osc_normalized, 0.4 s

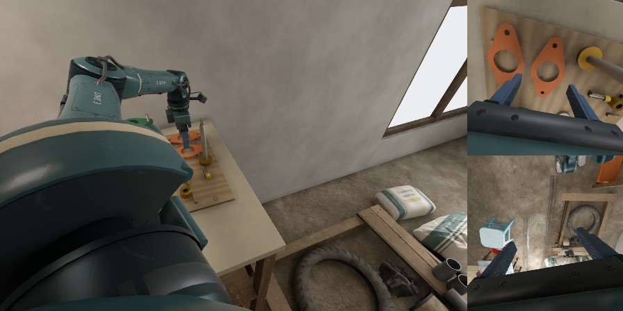R 357 -382 371, 0 0 -100, 0 100 0, 110. L 323 716 78, -2 0 -100, -27 -96 0, 82. Base. Head 54 40. Camera 79 69 558, 45 62 -64, 81 -58 0

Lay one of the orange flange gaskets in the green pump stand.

[0.000, 0.000, 0.000, 0.000, 0.000, 0.000, -1.00, 0.001, 0.008, -0.042, 0.000, 0.000, 0.000, -0.49, 0.000, 0.000, 0.000, 0.000, 0.000]
